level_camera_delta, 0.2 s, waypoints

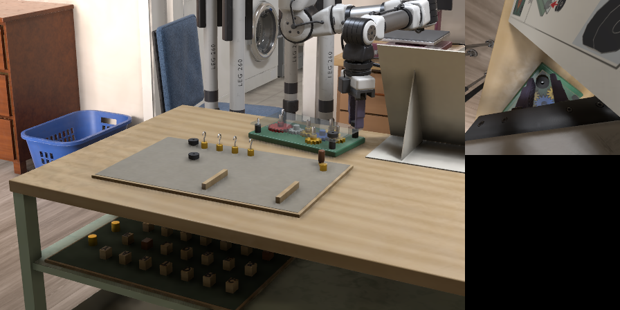R 302 544 1845, 1 100 0, 23 0 -97, 31. Base. Camera 604, 0 32 95, 100 1 0

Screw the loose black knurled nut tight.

R500500500500483500469 B500500500
